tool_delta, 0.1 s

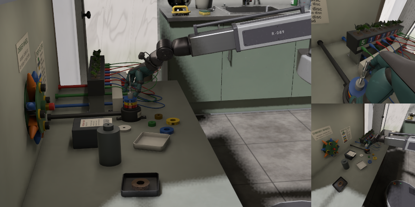R -115 569 1758, -34 90 -27, -58 3 82, 40, tips 15 6 122, 15 88 122, 6 35 83, -8 30 72, -18 31 64. Camera 1486, -1 33 94, 100 2 0

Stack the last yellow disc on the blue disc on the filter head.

R520499459500500500499t500501500i500500501m500500503r500501503l500501502
